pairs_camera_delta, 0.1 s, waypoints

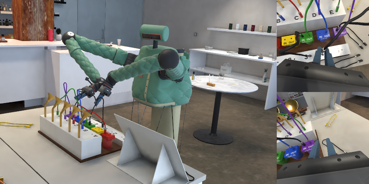R -438 44 2142, -78 50 -37, -53 -24 81, 23. L -279 72 2005, -55 83 -10, -36 -12 93, 13. Base. Camera 780, 6 -97 -25

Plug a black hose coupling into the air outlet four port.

R: position x=-16 y=+4 z=+22 rotation rx=-0.2 ry=+0.1 rz=+0.2 | L: position x=+4 y=+11 z=+17 rotation rx=+2.2 ry=-4.8 rz=+1.4 grip=-13 | base forward=+0 left=+0 turn_left=+0.0
